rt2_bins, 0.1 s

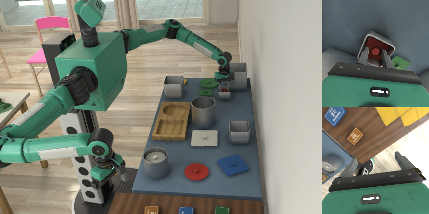R 357 -583 261, 0 1 -100, -35 -94 -1, 110. L 605 509 46, 1 -1 -100, -91 -42 0, 37. Base. Camera 839 -1334 1131, -28 79 -54, 96 28 -9

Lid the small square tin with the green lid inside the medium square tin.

0 128 128 128 128 128 128 0 127 128 136 128 128 127 169 128 128 128
